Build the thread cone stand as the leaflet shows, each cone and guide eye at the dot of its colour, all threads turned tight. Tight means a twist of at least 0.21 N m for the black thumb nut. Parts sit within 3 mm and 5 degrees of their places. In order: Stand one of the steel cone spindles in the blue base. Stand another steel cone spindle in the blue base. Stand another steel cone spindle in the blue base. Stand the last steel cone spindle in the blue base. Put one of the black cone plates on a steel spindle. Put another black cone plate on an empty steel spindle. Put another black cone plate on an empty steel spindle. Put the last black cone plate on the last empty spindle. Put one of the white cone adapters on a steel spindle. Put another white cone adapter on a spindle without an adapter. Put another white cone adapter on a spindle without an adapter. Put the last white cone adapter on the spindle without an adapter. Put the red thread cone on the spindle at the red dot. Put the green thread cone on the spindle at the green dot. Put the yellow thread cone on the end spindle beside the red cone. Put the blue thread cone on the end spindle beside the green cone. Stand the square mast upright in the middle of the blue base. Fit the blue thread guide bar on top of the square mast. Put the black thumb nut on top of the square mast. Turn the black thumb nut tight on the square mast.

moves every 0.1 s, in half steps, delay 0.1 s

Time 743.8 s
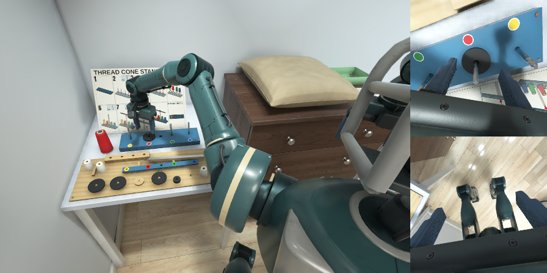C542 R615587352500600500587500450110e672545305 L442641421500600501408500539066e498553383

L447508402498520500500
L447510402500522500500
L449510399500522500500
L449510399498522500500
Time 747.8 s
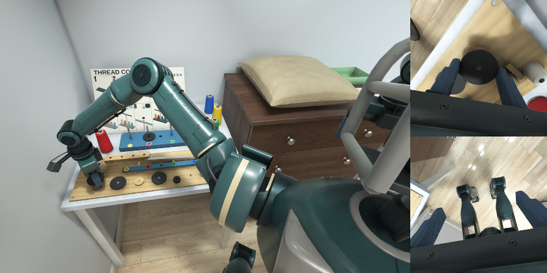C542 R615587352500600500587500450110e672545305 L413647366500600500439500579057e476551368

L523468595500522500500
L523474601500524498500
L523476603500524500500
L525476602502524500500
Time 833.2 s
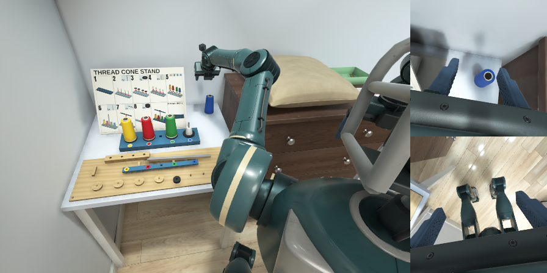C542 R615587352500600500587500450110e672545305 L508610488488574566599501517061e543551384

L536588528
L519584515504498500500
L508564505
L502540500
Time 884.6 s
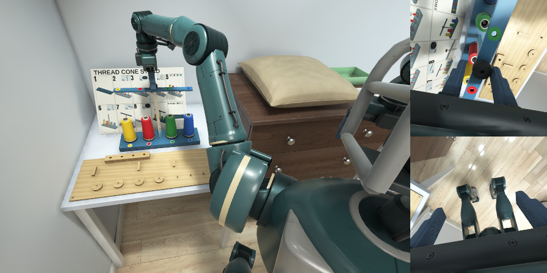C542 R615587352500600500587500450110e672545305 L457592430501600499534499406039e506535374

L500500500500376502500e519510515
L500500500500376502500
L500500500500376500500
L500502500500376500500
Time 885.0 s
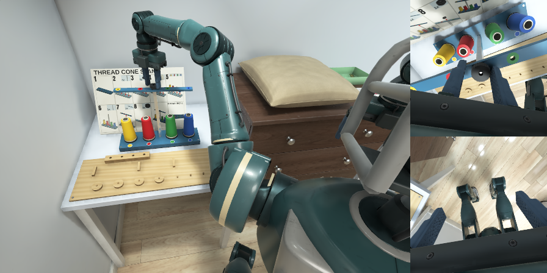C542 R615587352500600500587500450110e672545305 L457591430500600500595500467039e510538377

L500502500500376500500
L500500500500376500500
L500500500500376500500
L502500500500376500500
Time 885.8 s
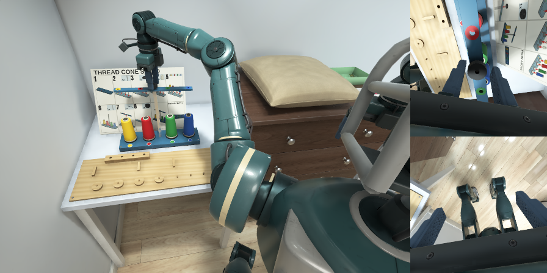C542 R615587352500600500587500450110e672545305 L458591430500600499511501599039e515546384

L500502500500376502500
L502500500500376500500
L500500500500374500500
L500500500500378500500
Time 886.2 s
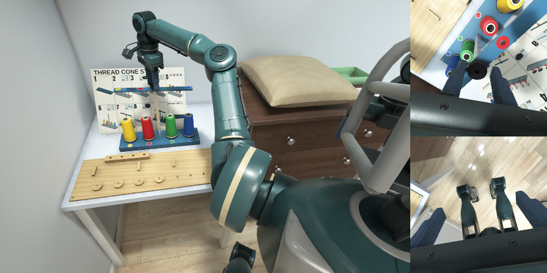C542 R615587352500600500587500450110e672545305 L458592430500600499429501571039e516550386

L500500500500388500500
L500502500500412500484e500504502
L500500498500480500500
L500500500500552500500
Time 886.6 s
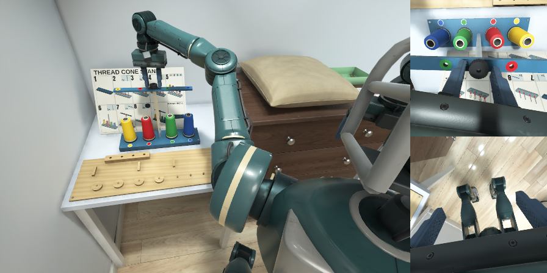C542 R615587353500600500587500450110e672545305 L458592430501600499400501500039e517552387

L500500500500598500500
L500500500500618500500
L498500500500622500500
L498500500500624500492
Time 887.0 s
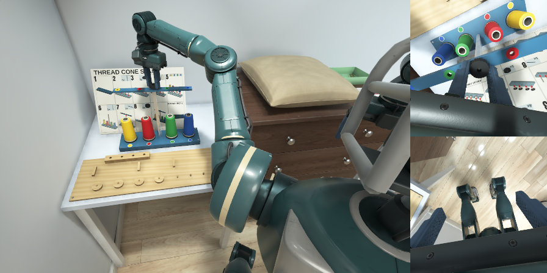C542 R615587352500600500587500450110e672545305 L458592430501600499422501563028e516550386

L498500500500626500500
L500498500500626500500e495478486
L500498502500624500500
L500498500502624500500
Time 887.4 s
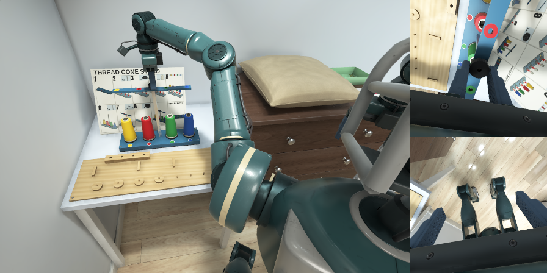C542 R615587353500600500587500450110e672545305 L457592430500600499501501600028e515546384

L500498500502624500500
L500498500502624500500
L500498502500624500500
L500498500500626500500e485478483
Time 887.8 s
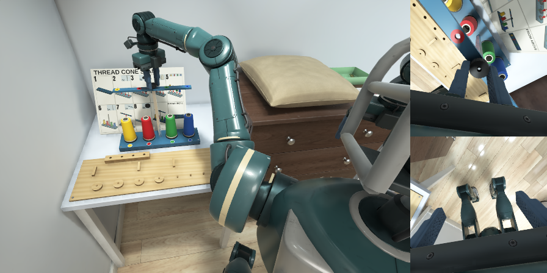C542 R615587352500600500587500450110e672545305 L457592430500600499571500571028e514543382

L500498500500624500500
L500498498500624500500
L500498500500624500500
L498498500500624498500
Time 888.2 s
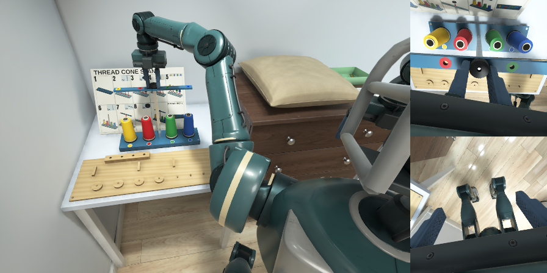C542 R615587352500600500587500450110e672545305 L458592430500600499599500489028e511539378

L498498500500624500500
L500498500502624500500e476478478
L500498500502624500500
L500498500502622500500
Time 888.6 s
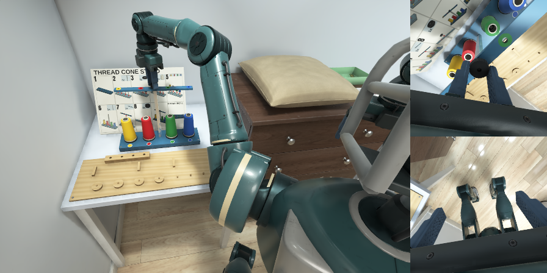C542 R615587353500600500587500450110e672545305 L458592430500600499553499415028e507536375

L500498500500612500500
L500498500500594500500
L500498500500558500500
hold
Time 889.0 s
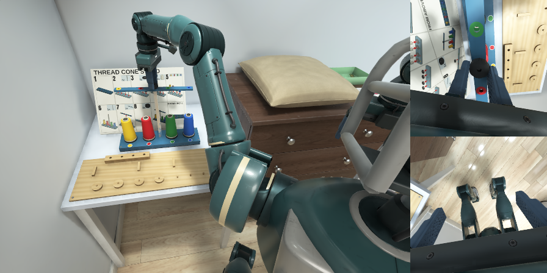C542 R615587353500600500587500450110e672545305 L457592430500600499476499403028e503533371

hold
L500498500500500500500
L500498500500494500510
L500500500500464500500
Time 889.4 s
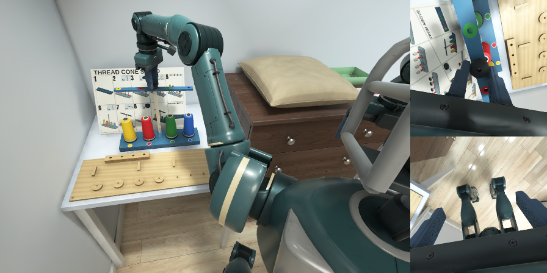C542 R615587353500600500587500450110e672545305 L457592430501600499467499406028e502533371

L500500500500430500500
L500502500500404500500
L500500500500390500500
L502500500500382500500
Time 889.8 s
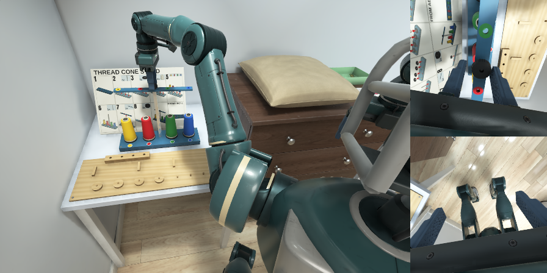C542 R615587352500600500587500450110e672545305 L457592430501600499510499400038e505534373

L502500500500382500500
L500502500500382500500e515512513
L500500500500382500500
L500500500500382500500
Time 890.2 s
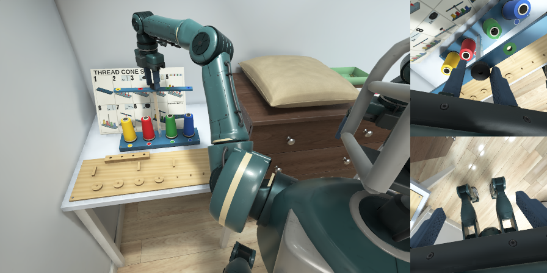C542 R615587352500600500587500450110e672545305 L458592430501600499581499441038e509537376

L500500500500382500500
L500500500500382500500
L500500500500382500500
L500500500498382500500
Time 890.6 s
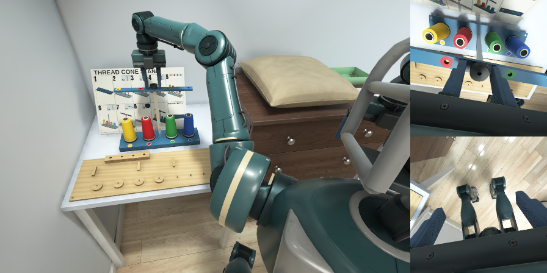C542 R615587352500600500587500450110e672545305 L458592430501600500594499533038e513542381

L500502500498382500500
L500502500500382502500e509514511
L500500500500382502500
L500498500500380500500
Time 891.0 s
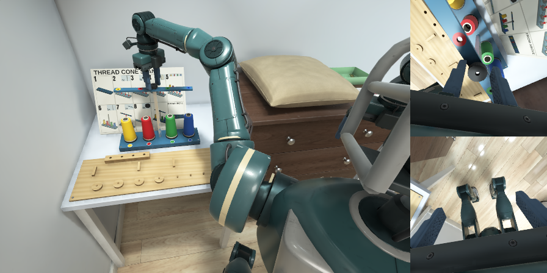C542 R615587353500600500587500450110e672545305 L457592430500600499547501588038e515545383

L500500500500382500500
L500502500500382500500
L500500500500382500500
L500500498500382500500
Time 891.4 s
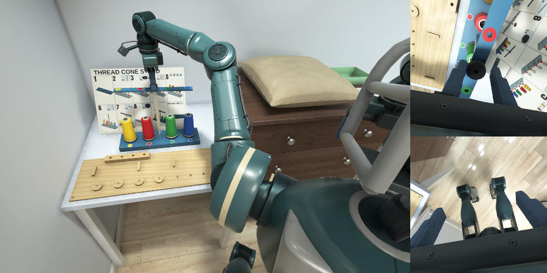C542 R615587352500600500587500450110e672545305 L458592430500600499464501593038e516548385

L500500500498382500500
L500502500498382500500
L500502500500382500500e500508506
L500500498500394500500
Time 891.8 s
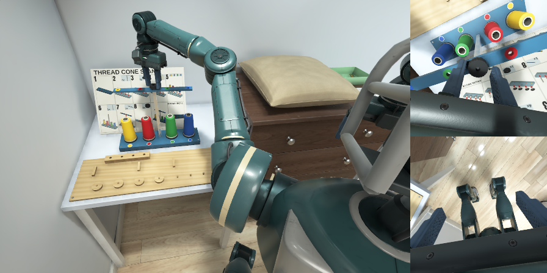C542 R615587352500600500587500450110e672545305 L458592430500600499406501534038e516552387

L500498500500416500484
L500500500500480500500
L500502500500546500500
L500500500500590500500
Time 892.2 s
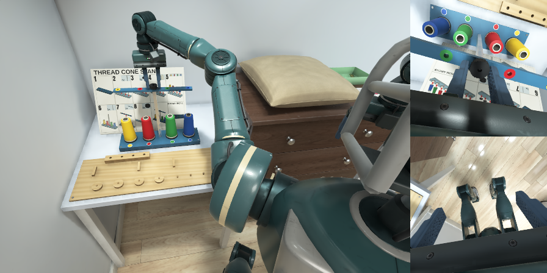C542 R615587353500600500587500450110e672545305 L458592430501600499402501482029e517553388

L498500500500608500500
L498500500500614500492
L500500500500614500500
L500500500500614500500e499480488
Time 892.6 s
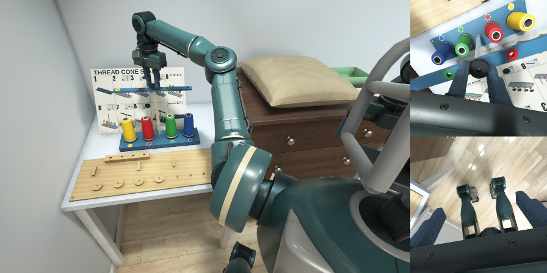C542 R615587352500600500587500450110e672545305 L458592430501600499414501551028e516551387

L500500500502616500500
L500500500502616500500
L498500502500614500500
L498500502500614500500
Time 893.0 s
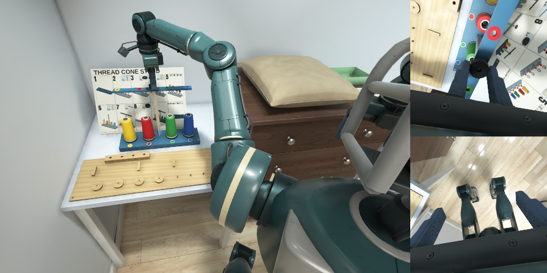C542 R615587352500600500587500450110e672545305 L458592430500600499479501598028e516547385

L498500502502616500500
L500500500502616500500
L500500500500614500500
L500500500500614498500e487478483
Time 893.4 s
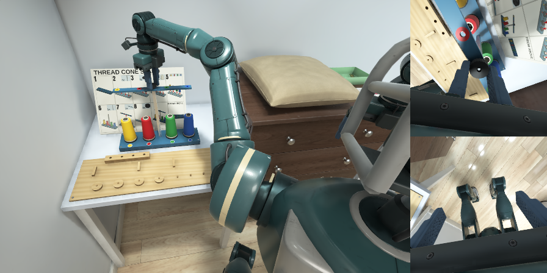C542 R615587352500600500587500450110e672545305 L457592430500600499558501581028e515544383

L500500500500614498500
L500500500500614500500
L500500500500612500500
L500498500500604500500
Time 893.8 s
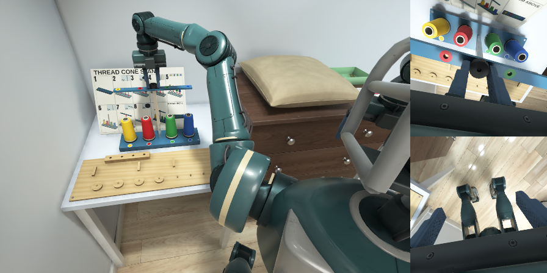C542 R615587352500600500587500450110e672545305 L458592430500600499600500503028e512539379

L498498500500588500500
L498498500500552500500
L500498500500520500500
hold
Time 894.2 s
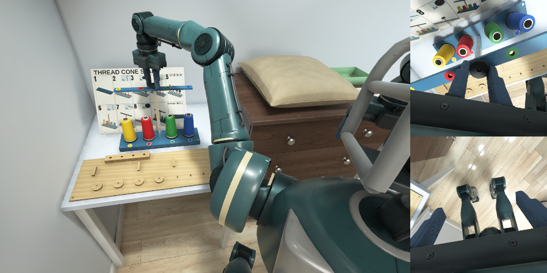C542 R615587352500600500587500450110e672545305 L457592430501600499589499454028e510538377

hold
L500498500502510500490
L500498500502522500500
L500498500500526500500
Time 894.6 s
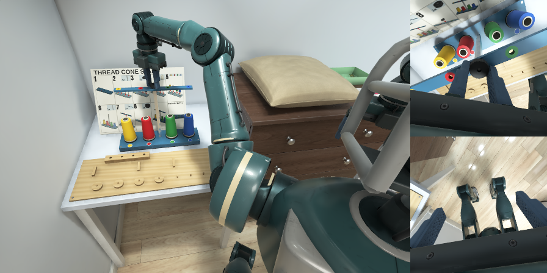C542 R615587353500600500587500450110e672545305 L458592430501600499587499450028e510538377

L500498500500526500500
L500498500500528500500
L500498500500528500500
L500498500500528502500
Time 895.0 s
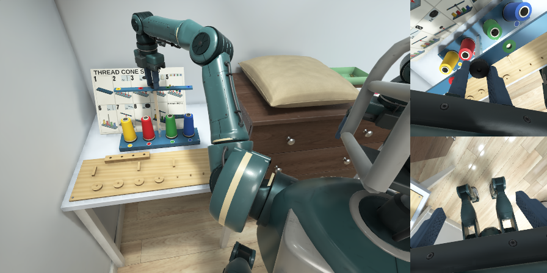C542 R615587353500600500587500450110e672545305 L458592430501600499575499434028e509537376

L500498500500526502500
L500498500500526500500
L498498500502528500500e489492491
L500498500502528500500
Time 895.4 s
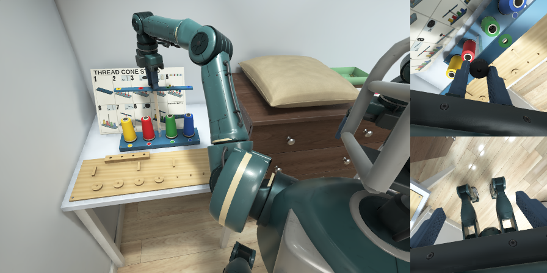C542 R615587353500600500587500450110e672545305 L458592430501600499561499421028e508537376

L500498500502526500500
L500498502500526500500
L500498500500528500500
L500498500502528500500
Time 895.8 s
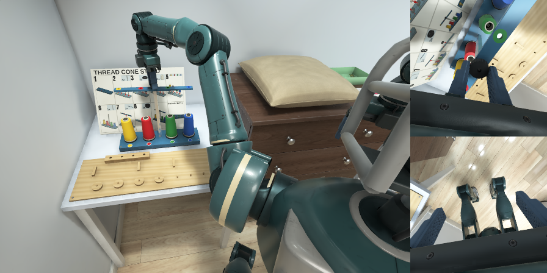C542 R615587353500600500587500450110e672545305 L458592430501600499545498411028e507536375

L500498500502528500500
L500498502500528502500
L500498502500526502500
L500498500500520500500
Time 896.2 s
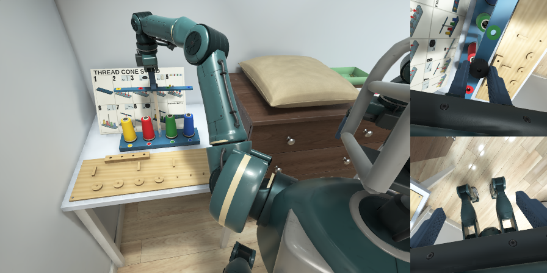C542 R615587352500600500587500450110e672545305 L457592430501600499526499403028e506535374

L500498500502514500500
L500500500502512500500
L500500500500510500500
L500500500500508500500
